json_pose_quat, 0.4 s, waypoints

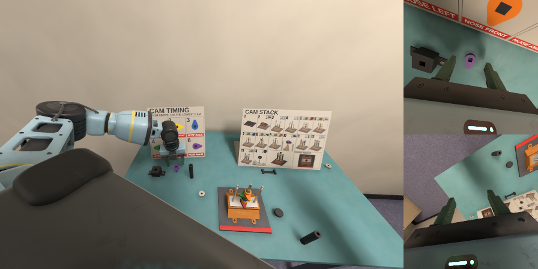R 445 -345 319, 0 0 -100, -18 98 0, 70. L 414 355 40, 0 0 -100, 58 -81 1, 63. Base. Camera 94 39 597, 68 35 -65, 46 -89 0
{"right": {"position": [0.445, -0.345, 0.319], "rotation": [0.002, 0.088, -0.996, 0.000], "gripper": 0.070}, "left": {"position": [0.414, 0.355, 0.040], "rotation": [0.003, 0.952, 0.306, 0.001], "gripper": 0.063}, "base": [0.000, 0.000, 0.000]}

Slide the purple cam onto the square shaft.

{"right": {"rotation": [0.005, 0.091, -0.996, 0.000]}, "left": {"position": [0.411, 0.354, 0.033], "rotation": [0.003, 0.952, 0.306, 0.002]}}
